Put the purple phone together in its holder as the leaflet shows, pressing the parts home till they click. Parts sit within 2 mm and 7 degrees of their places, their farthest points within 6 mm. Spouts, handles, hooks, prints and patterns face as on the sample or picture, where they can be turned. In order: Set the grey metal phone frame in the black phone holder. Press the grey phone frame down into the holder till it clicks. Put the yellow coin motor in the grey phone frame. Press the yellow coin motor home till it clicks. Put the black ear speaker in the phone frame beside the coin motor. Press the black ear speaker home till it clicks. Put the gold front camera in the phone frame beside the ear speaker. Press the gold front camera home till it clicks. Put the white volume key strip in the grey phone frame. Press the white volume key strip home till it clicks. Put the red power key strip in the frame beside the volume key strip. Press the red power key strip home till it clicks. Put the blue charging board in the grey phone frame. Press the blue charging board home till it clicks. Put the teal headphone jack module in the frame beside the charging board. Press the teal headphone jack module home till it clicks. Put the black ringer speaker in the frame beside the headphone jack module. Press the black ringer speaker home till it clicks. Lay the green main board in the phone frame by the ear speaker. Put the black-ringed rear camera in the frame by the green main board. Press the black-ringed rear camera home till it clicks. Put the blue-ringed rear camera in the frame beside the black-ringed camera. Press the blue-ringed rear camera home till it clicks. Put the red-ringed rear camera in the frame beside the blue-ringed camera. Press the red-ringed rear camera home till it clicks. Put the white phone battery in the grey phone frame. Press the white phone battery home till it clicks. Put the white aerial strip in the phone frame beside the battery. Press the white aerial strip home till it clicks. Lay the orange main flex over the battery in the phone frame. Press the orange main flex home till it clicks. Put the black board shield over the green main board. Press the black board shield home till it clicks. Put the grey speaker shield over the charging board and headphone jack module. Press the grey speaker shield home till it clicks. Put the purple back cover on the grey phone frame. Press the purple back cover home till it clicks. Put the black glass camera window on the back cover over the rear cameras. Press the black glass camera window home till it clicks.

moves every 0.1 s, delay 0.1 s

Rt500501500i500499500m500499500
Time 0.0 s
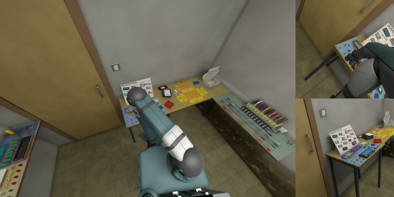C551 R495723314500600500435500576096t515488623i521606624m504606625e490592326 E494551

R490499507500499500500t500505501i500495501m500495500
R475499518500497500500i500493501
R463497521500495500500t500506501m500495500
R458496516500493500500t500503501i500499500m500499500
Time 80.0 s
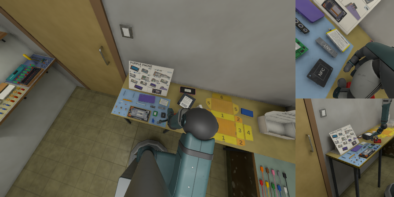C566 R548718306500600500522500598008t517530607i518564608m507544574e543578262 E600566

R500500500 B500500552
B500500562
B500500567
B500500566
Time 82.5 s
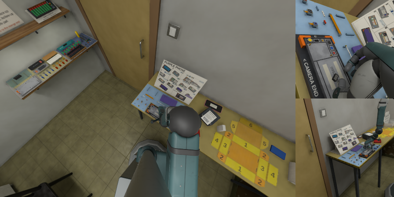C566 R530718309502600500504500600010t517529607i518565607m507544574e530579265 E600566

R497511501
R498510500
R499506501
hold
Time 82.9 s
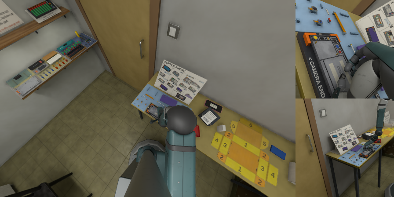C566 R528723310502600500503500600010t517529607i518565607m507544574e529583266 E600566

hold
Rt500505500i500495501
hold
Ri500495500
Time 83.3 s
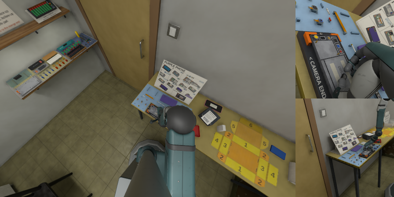C566 R528723310502600500503500600006t517532607i518562608m507544574e529583267 E600566

Rt500502500i501494500
Rt500497499i500499499
Rt500499498i500498498m500500499
Rt500501498m500500497
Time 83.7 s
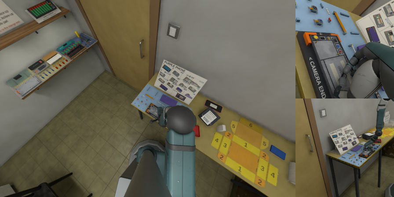C566 R528723310502600500503500600004t517532606i518559608m507544574e529583267 E600566

R500498500i500497499
R499494499m500500497
R499488498500501501500m500500497
R498484498m500500497
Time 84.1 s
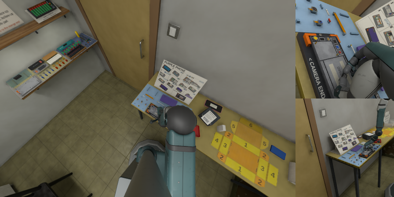C566 R528721310502600500503500600004t517532606i518559608m507544571e529582266 E600566

R499488498500500500500m500500497
Rm500500497
R500500500
hold
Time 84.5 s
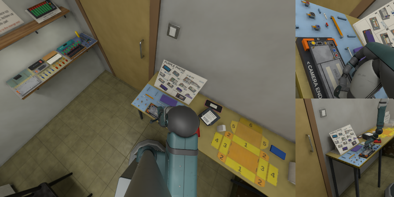C566 R528718309501600500504500600004t517532606i518559608m507544567e529578265 E600566

hold
B500500492
B500500476
B500500459
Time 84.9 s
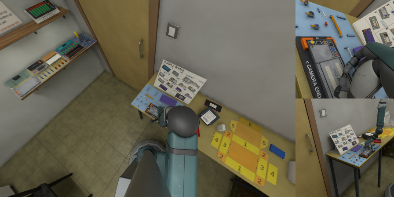C566 R528718309501600500504500600004t517532606i518559608m507544566e529578265 E600566

R501500499 B500500445
R501500499 B500500436
B500500432
B500500432
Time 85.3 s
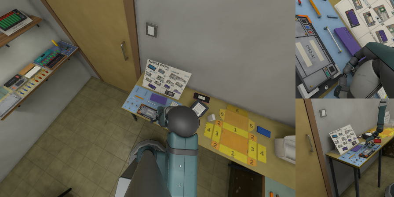C566 R528718309501600500504500600004t517532606i518559608m507544566e527578265 E600566

B500500437
B500500446
B500500460
B500500476
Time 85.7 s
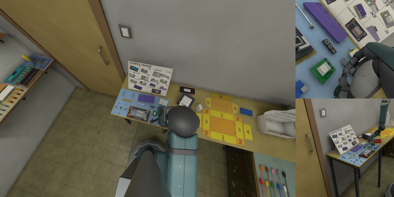C566 R528718309501600500504500600004t517532606i518559608m507544566e528578265 E600566

B499500492
R499499500 B492500501
B482500502
B471500501
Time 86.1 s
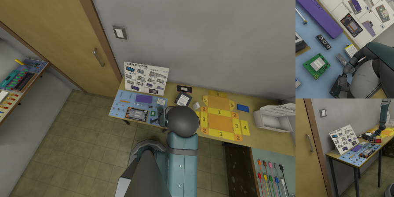C566 R527718309501600500504500600004t517532606i518559608m507544566e529578264 E600566

B461500501
B453500501
B446500501
B440500501
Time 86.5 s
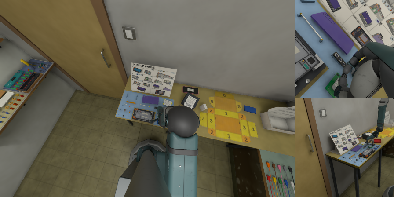C566 R527718309501600500504500600004t517532606i518559608m507544566e531578264 E600566

B435500501
B432500501
R500500500 B431500501
B433500501
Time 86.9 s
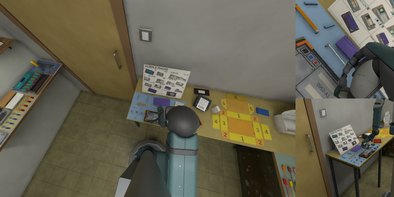C566 R528718309501600500504500600004t517532606i518559608m507544566e533578264 E600566

B436500501
B440500501
B446500501
B454500500
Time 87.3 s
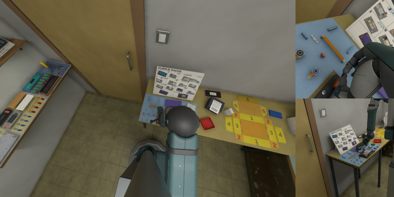C566 R528718309501600500504500600004t517532606i518559608m507544566e532578264 E600566

B462500500
B472500500
B482500500
hold
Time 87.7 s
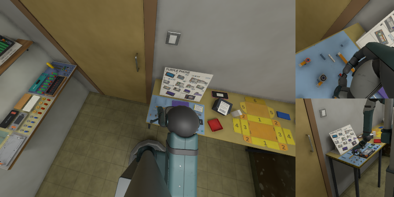C566 R528718309501600500504500600004t517532606i518559608m507544566e531578264 E600566

hold
hold
R509500493500502500500 B499500500
R517500486500505500500
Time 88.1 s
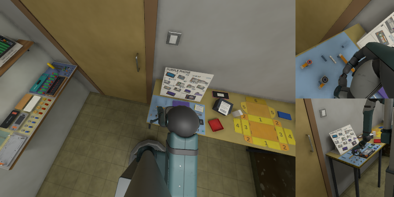C566 R528718309501600500504500600004t517532606i518559608m507544566e529578265 E600566

R526501481500507500500
R532501478500508500500
R531502478500508500500
R527503480500508500500
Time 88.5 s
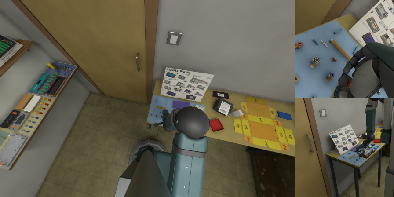C566 R539718301501600500515500599004t517532606i518559608m507544566e536577264 E600566

R521505484500506500500
R517506489500504500500
R510505494500502500500
Rt500501500i501496498
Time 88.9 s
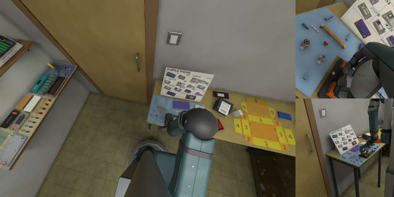C566 R547720295501600500522500597004t517532606i518559608m507544566e543579263 E600566

hold
R500499500500500500500
R500500500
R501502500
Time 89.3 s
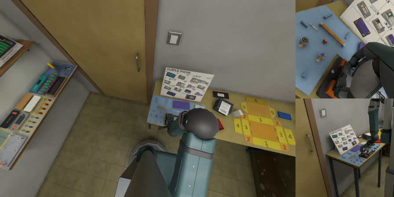C566 R548720295501600500523500597004t518532607i519558608m507544566e544579263 E600566

R502505501500501500500
R502505501
R501504500i500498499
Rt500501500i500499500
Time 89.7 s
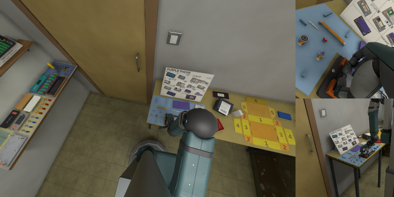C566 R548722295501600500524500597004t518532607i519558608m507544566e544581263 E600566

Rt500499500i500501500
R500501500t500496501i500503500
hold
Rt500497501
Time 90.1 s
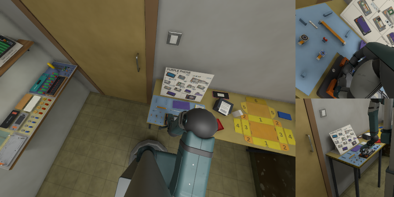C566 R548722295501600500524500597006t518531606i518560608m507544566e544582264 E600566

hold
R500498499t500497501
R500496500
R503496503502501499500t500499500i500502500m500500501
R507497506504501499500t500502500m500500504
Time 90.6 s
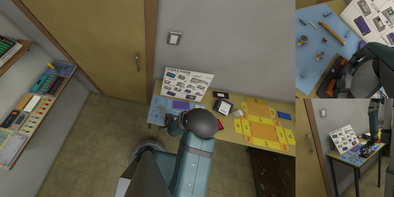C566 R548722295501600500524500597009t518528607i518561608m507544566e544581263 E600566

R509498508505501498500t500502499i499502500m500500506
R508499508504500498500m500500506
R505499505502500499500
hold
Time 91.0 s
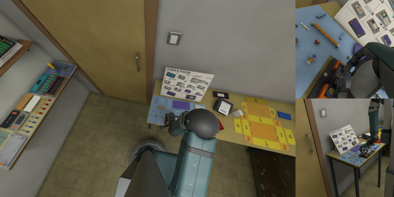C566 R552721298503600506524494597008t518530607i518563608m507544572e546582263 E600566

hold
Rm499500501
R499500500
R495502501501500501500m500500501
R491503502501500502500
